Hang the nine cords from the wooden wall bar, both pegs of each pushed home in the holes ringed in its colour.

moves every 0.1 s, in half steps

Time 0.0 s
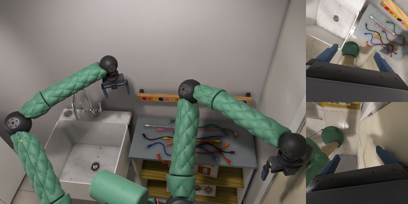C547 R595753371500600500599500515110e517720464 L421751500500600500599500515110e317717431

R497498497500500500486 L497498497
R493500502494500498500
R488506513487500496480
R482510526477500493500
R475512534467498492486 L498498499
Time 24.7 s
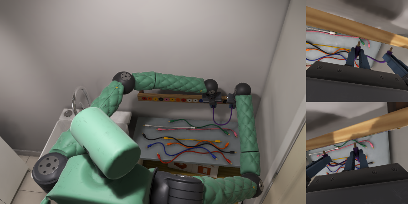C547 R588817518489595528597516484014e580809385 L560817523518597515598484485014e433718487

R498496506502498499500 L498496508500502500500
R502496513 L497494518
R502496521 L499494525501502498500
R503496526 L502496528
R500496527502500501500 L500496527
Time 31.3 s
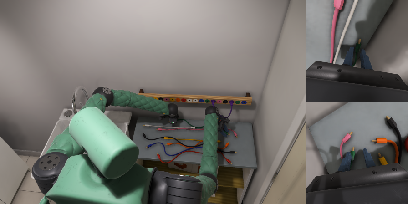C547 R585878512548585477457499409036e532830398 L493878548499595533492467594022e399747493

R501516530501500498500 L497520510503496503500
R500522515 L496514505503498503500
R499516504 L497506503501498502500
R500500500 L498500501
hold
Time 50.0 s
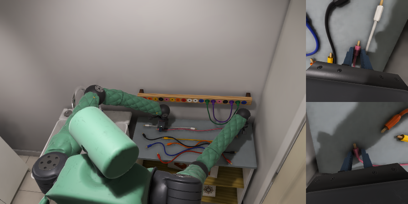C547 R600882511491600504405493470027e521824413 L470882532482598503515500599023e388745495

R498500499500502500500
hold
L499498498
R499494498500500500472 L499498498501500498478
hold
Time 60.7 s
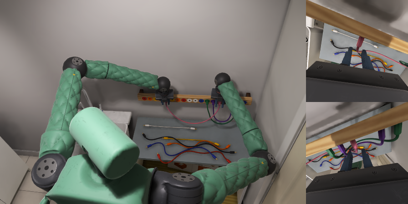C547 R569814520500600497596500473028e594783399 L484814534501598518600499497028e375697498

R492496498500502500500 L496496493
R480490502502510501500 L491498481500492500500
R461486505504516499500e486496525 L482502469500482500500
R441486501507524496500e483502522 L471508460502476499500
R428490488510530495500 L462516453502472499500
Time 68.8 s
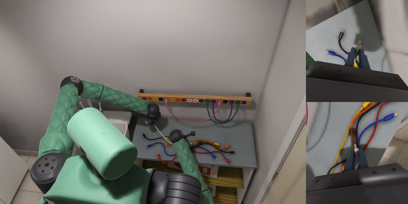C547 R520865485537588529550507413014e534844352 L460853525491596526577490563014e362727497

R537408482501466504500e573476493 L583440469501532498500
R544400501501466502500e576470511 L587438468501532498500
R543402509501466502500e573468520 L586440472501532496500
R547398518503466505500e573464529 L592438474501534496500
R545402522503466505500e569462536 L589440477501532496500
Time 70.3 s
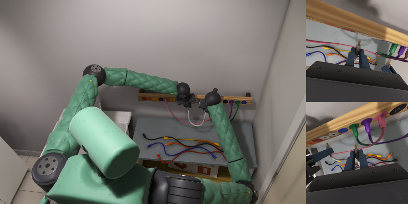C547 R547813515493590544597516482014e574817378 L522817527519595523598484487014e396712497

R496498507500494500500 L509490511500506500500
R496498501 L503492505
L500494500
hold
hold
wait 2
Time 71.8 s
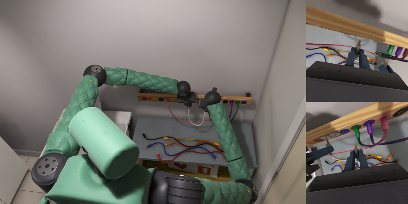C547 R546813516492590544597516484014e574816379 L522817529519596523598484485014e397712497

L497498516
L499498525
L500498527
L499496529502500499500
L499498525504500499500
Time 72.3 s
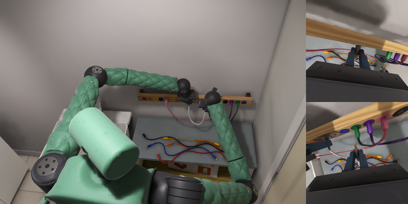C547 R546813516492590544597516484014e574816379 L523817534519596522598484485014e397714497

L497498518
L496498513
L497498510
L496498505
L496498501502500499500
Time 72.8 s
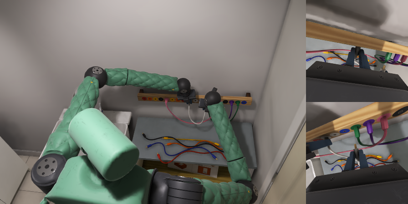C547 R546813516492590544597516484014e574816380 L523817535519596522598484484014e398714497

L496498499502500501514
R497494497
L496498499
hold
L497496495
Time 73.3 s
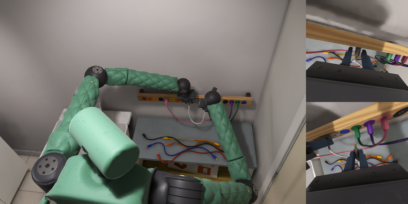C547 R546813517492590544597516484014e574816380 L523817535519596523598485484028e398714497

hold
hold
hold
hold
L492486493
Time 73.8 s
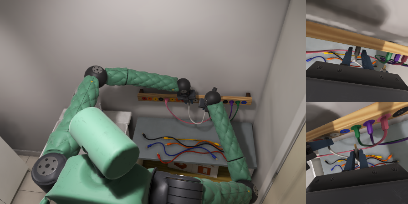C547 R546813516492590544597516484014e574816379 L523817534519596523598485484028e398714497

R496496499 L483476488
R487498496 L466468481e480484502
R476500497 L450470472
R468500501500498500500 L437472468
R463500503 L426482467
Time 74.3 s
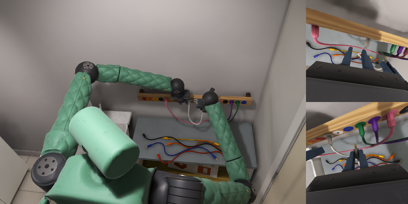C547 R542814517492590544597516485014e573817380 L511810528519595523598485484028e387706498

R464500510 L425486471498500499500
R464502514 L427492471
R469502518498500499500 L437496474
R470502522 L450498478
R473502525 L465498483e484500499
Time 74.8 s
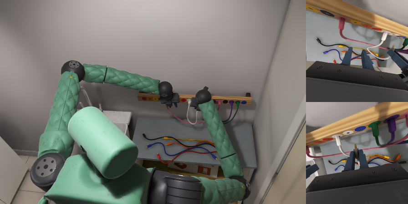C547 R534815521492590543597516485014e568817385 L497809523519595523597484484028e371703498

R479502529 L479498485
R488498526 L490496493
R494496519
R496496513 L497498497
R498496508
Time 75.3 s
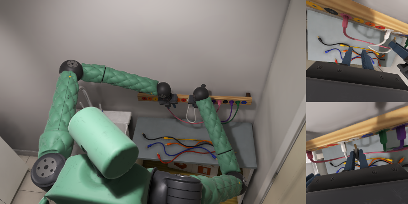C547 R532816527492590543597516485014e565817391 L494809521519596523598484484028e369702498

R499496504
hold
hold
hold
R498496508499500498500
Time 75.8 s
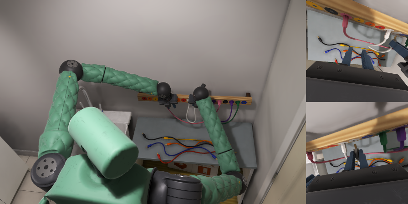C547 R532816528492590543597516485014e565817392 L494809521519596523598484484028e369702498

R500498519
R501498525498500499500
R502498528
R503494526
R502496521502500499500
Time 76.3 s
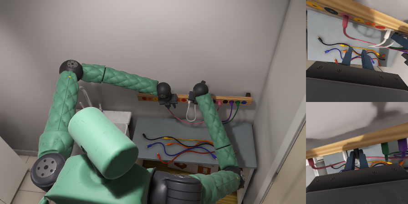C547 R533816534492591541598515485014e563815397 L494809521519596523598484484028e369702498

R500496513
R501496511
R500496506
R499496504
R498496499502500501500
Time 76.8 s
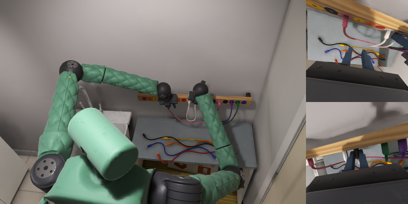C547 R533816534493591541598515485014e563814398 L494809521519596522598484484028e370702498

R497496497502500501514
hold
R497496497
hold
hold
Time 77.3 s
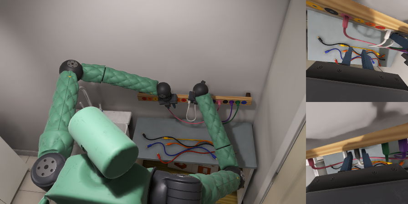C547 R533816534492591542598515485028e563815397 L494809521519596523598484484028e369702498

hold
hold
hold
hold
Re481506515
Re455520516
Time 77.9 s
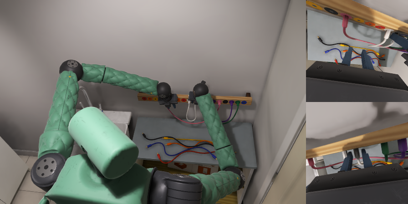C547 R533816534492591542598515485028e563815397 L494809521519596523598484484028e369702498

R496496499e432532517
Re425532519
Re423530520
Re425524521
Re422520522
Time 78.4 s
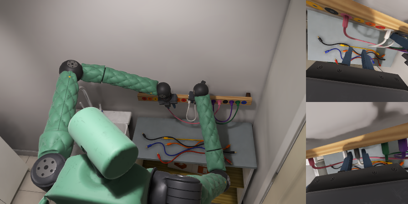C547 R533816534492591542598516485028e545824399 L494809521519596523598484484028e369702498

Re424518523
Re423514525
Re421512526
Re425506525
Re452500521
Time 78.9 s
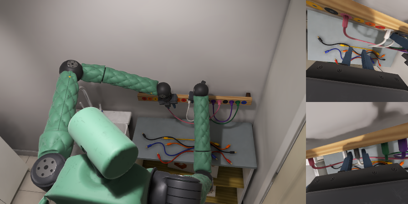C547 R533816534492591542598516485028e525830402 L494809521519596522598484484028e369702498

hold
hold
hold
R500490485501508498500 L490508497502494501500
R501482471499516498500 L478518497501490502500
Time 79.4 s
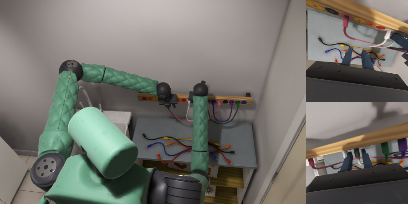C547 R533815533493591542597515483028e522830402 L493810521519595523598484486028e369702498

R499478454499526498500 L463532497499488504500
R504478440497534497500 L454540499499486504500
R515486423497538497500 L448548499499484504500
R528496410497538497500 L446550498499484504500
R542516404497538497500 L445554496497484503500
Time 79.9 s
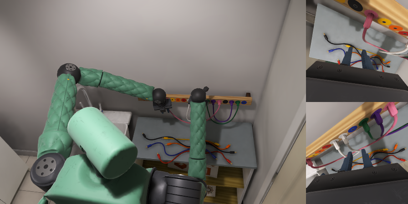C547 R536812516508591540588512455028e518836393 L482821521512596524599488499028e364708498

R554532406497538497500 L447554496497484503500
R564550415495538496500 L446554498499484504500e485536500
R570562427495538496500e492522445 L446556498498484506500e490534499
R573570439496538499500e491520453 L446554498499484504500e490534499
R571572446496538499500 L449554497497484503500
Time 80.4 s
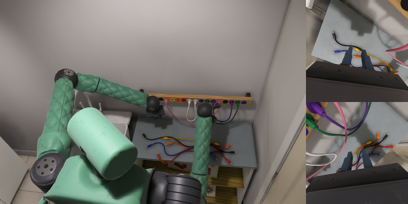C547 R552826496522592532568509427028e515843375 L468836521505597523599491514028e358715497

R574574449494538498500 L447554496497484503500
R573576453495538496500 L449556497497484503500
R574580456497538497500 L449556497497484503500
R571580459496538499500 L449556497497484503500
R569580460496538501500 L451556497499484504500
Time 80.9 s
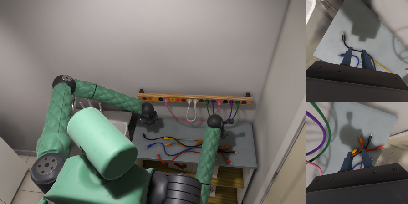C547 R572847484532593518539505408028e513846366 L454852521499598521596495528028e352724496

R564582463496538499500 L451558496497484503500
R554580466496538499500 L455560497497484503500e499540496
R542572471496538499500 L457558497497484503500
R530560478496536501500e493496523 L465552498497484503500
R519546485496532501500 L472546496497484503500
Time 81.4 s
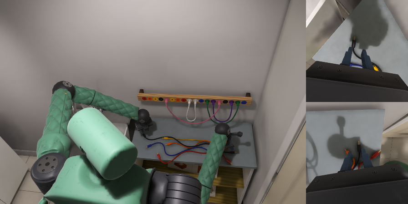C547 R585867477535594503506501400028e509846366 L443868521494598517591498542028e350733495

R509532492498524499500 L482532497499488502500
R503518497500514500500 L492518498499492502500
R501508496500506500500 L498506499
R501502496 L501502498500498500500
R499500498500502500500 L499498496
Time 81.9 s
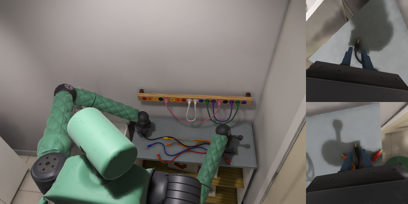C547 R587873476535594497493500400028e507846368 L441873521491598516588500548028e350737494

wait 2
R501496498
L501498498
hold
R502498499 L502498499
hold
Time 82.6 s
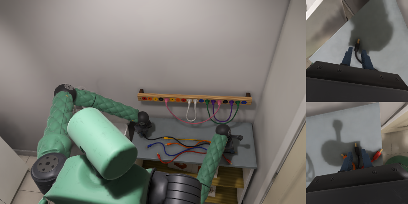C547 R587873476535594497493500400028e507846368 L441873520491598516588500548028e350737494

L502498499
hold
hold
hold
R501514498 L499512498
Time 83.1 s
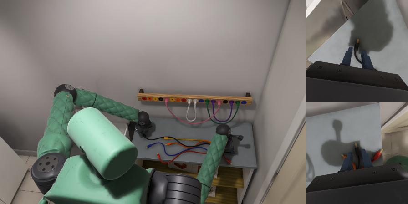C547 R587873476535594497493500400028e507846368 L441874521491598516588500548028e350738494

R501530498 L499526498
R499536498 L499536498
R498534499 L499532498
R498524499 L499522498
R501510498502500501500 L499510498
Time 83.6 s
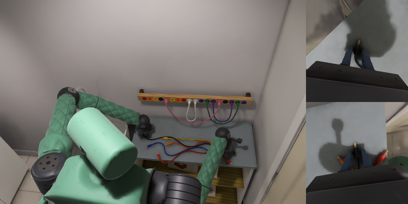C547 R587881476535594497493500400028e506846367 L441882521491598516588500548028e353743493

R501502498 L499504498498500499500
hold
hold
R499498498500500500472 L499496498500500500472
hold
hold
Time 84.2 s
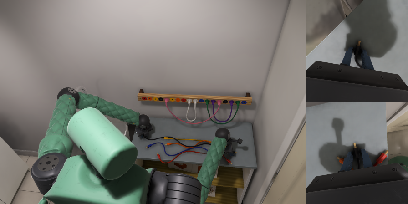C547 R587882476535594497493500400018e506846367 L441882520492599515588500548026e352744493

R501496498
hold
hold
R501494498500498500500 L501494498
R500484500500492500500 L501484498502504501500e497510497
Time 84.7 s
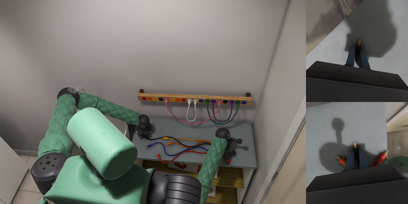C547 R587881476535594498494500400014e506846367 L441882521492599515588500548014e352744493

R500470500500484500500 L501468498502510501500e481510494
R498450499500474500500 L499452498500514500500e476498495
R498436501500466500500 L501436498500516500500e483476501
R497424503499462502500 L507424498500516500500e492460506
R496416505499462502500 L514422496500516500500e498458508
